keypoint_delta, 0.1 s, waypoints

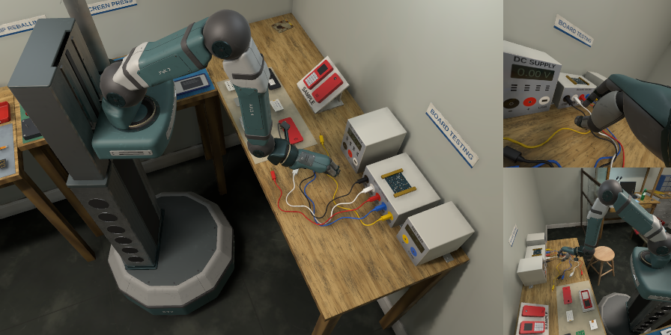R 210 1013 676, 54 83 15, 76 -40 -51, 13, tips 15 27 124, 16 66 126, 7 43 74. Base. Camera 1908, -2 83 56, 100 2 0

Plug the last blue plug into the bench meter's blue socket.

R488520603424528453429541483t501499501i500500500m500500500 B500500500
